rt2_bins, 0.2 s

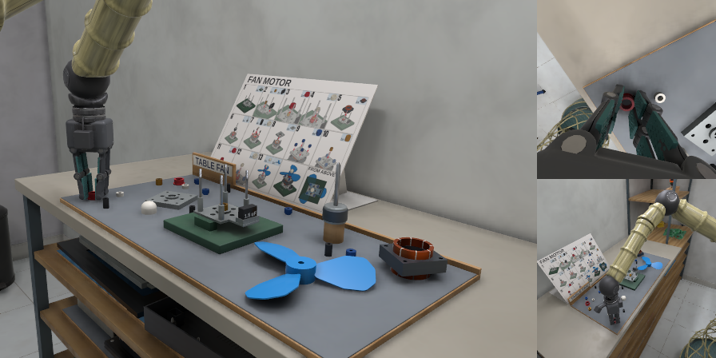R 703 176 33, 0 0 -100, 53 -85 0, 20. Camera 52 -647 326, 83 50 -26, 52 -85 3

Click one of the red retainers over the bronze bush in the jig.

0 128 128 131 128 128 128 232
